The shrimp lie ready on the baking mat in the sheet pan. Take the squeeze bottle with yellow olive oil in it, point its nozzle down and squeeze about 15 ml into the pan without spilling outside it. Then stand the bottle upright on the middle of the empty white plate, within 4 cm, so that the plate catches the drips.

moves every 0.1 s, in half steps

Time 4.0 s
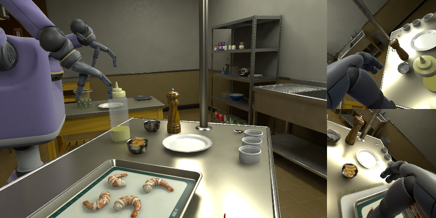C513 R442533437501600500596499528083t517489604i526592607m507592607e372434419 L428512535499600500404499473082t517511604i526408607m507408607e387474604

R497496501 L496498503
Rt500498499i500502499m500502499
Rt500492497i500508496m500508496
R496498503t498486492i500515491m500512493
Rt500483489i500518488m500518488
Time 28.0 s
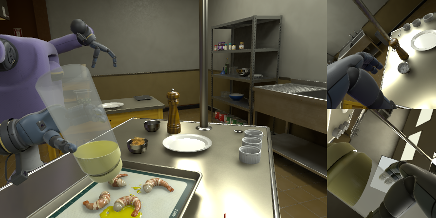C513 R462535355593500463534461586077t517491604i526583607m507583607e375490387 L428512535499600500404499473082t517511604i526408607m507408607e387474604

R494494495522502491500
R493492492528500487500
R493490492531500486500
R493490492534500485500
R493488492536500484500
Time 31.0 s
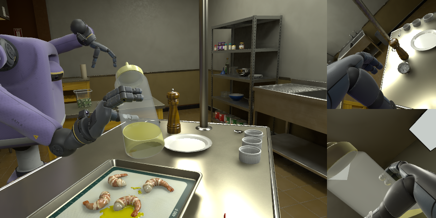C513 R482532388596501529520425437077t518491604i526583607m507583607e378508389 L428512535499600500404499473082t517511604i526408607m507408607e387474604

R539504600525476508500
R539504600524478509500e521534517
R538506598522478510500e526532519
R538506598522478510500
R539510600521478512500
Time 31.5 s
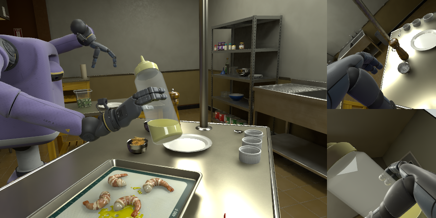C513 R493534413588500547538442428077t517491604i526583607m507583607e384517394 L428512535499600500404499473082t517511604i526408607m507408607e387474604

R539508600520478514500
R537512599520478514500
R537512599520478514500
R538514598519480516500
R540516599521480517500
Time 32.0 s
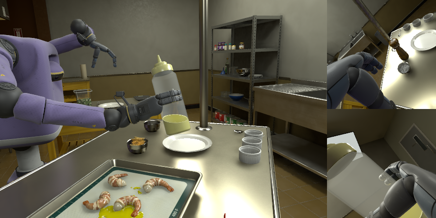C513 R504539441577500564560463429077t517491604i526583607m507583607e393529404 L428512535499600500404499473082t517511604i526408607m507408607e387474604

R539520596520480518500e547524555
R539524594517480519500
R539528594517480519500
R538536593518480522500
R535540581514482518500
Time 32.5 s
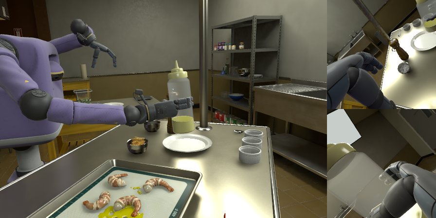C513 R516548469561500579579491439077t516491604i526583607m507583607e405536422 L428512535499600500404499473082t517511604i526408607m507408607e387474604

R530546567509486513500
R523556553506490510500
R514564536503492504500
R505556518
R499536506500498500500
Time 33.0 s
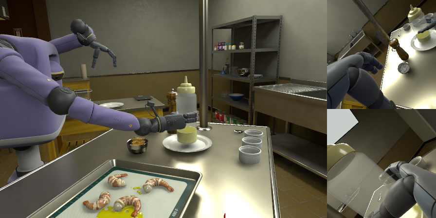C513 R522564482553501585585499447077t516491604i526583607m507583607e414536441 L428512535499600500404499473082t517511604i526408607m507408607e387474604

R496522503
R495510502
hold
hold
R495500502
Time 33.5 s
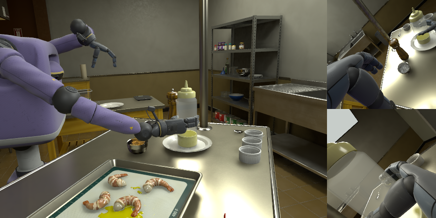C513 R522568482553500585585499447077t517491604i526583607m507583607e415537445 L428512535499600500404499473082t517511604i526408607m507408607e387474604

hold
hold
hold
hold
hold
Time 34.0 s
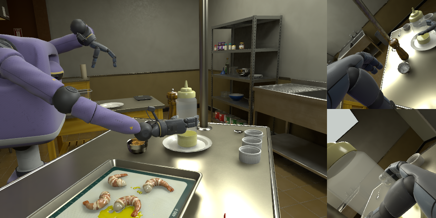C513 R522568482553500585585499447077t518491604i526583607m507583607e415537446 L428512535499600500404499473082t517511604i526408607m507408607e387474604

hold
hold
R496500500500500500500t499506501i500486500m500492500
Rt499503500i500494500m500496500
Rt500499500i500501500m500501500
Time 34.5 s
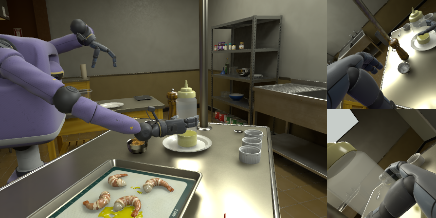C513 R522568482553500585585499447077t518491604i526583607m507583607e415537447 L428512535499600500404499473082t517511604i526408607m507408607e387474604

Rt500497500i500503500m500503500
Rt500496499i500505500m500505500
Rt499493497i500513496m500513496
Rt498485491i500524488m500522489
Rt498481484i500522487m500523486
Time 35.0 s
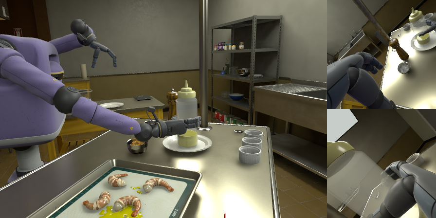C513 R522569482553500585585499447083t518484602i526592605m507592605e415537446 L428512535499600500404499473082t517511604i526408607m507408607e387474604

Rt498487489i500517488m500515489
Rt499495494m500508493
Rt500499498i500503497m500503497
hold
hold
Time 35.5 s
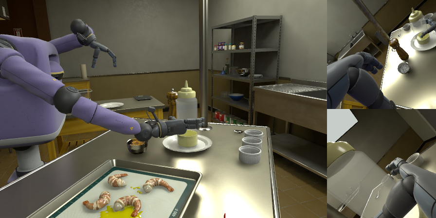C513 R522569482553500585585499447083t517469590i526613592m507613592e415537446 L428512535499600500404499473082t517511604i526408607m507408607e387474604

hold
hold
hold
hold
R493496501
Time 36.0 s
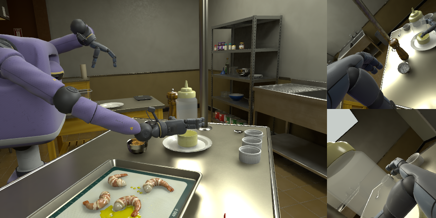C513 R522569482553500585585499447083t517469590i526613592m507613592e415537446 L428512535499600500404499473082t517511604i526408607m507408607e387474604

hold
hold
hold
R494494499
R486494487
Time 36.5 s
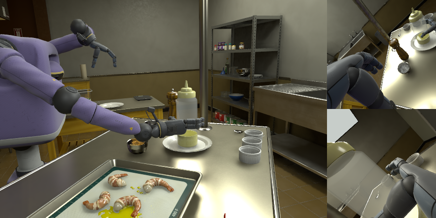C513 R522569482553500585585499447083t517469590i526613592m507613592e415537446 L428512535499600500404499473082t517511604i526408607m507408607e387474604

R476492471
R466488455
R458482444
R453472436e462484411
R453466436e463476416
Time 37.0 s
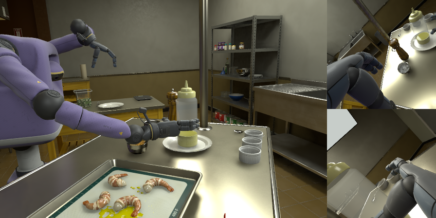C513 R515566471553500585585499447083t517469590i526613592m507613592e407536426 L428512535499600500404499473082t517511604i526408607m507408607e387474604

R459464443e465476430
R464464454e470476446
R474470470
R483478481
R490486493
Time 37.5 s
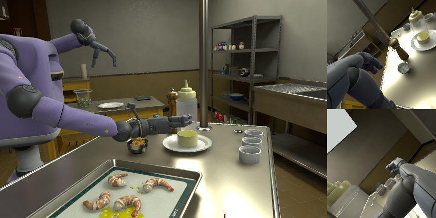C513 R506558457553500585585499447083t517469590i526613592m507613592e400531412 L428512535499600500404499473082t517511604i526408607m507408607e387474604

hold
hold
hold
R496496500
hold
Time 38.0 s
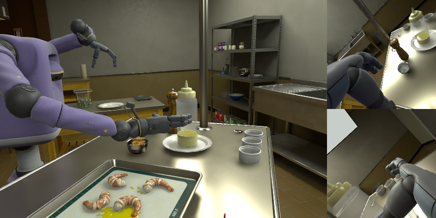C513 R506558457553500585585499447083t517469590i526613592m507613592e399530411 L428512535499600500404499473082t517511604i526408607m507408607e387474604

hold
hold
hold
hold
hold
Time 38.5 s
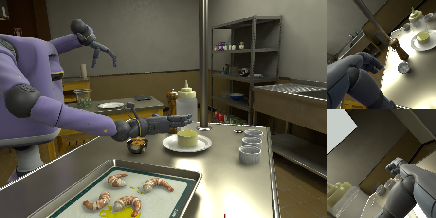C513 R506558456553500585585499447083t517469590i526613592m507613592e399530411 L428512535499600500404499473082t517511604i526408607m507408607e387474604

hold
hold
R496496503
hold
hold
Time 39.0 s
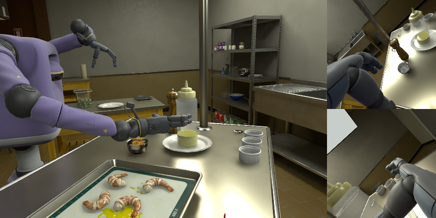C513 R506558456553500585585499447083t517469590i526613592m507613592e399530411 L428512535499600500404499473082t517511604i526408607m507408607e387474604

hold
hold
hold
hold
hold
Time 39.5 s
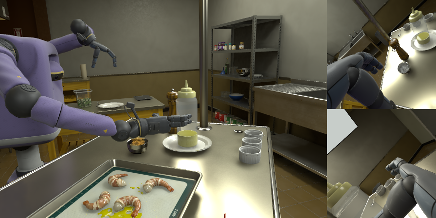C513 R506558457553500585585499447083t517469590i526613592m507613592e399530411 L428512535499600500404499473082t517511604i526408607m507408607e387474604

hold
hold
hold
hold
hold
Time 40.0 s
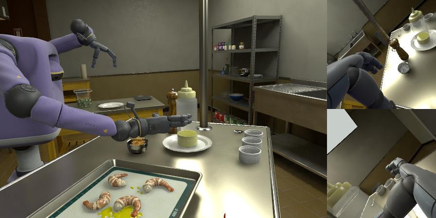C513 R506558457553500585585499447083t517469590i526613592m507613592e399530411 L428512535499600500404499473082t517511604i526408607m507408607e387474604

done
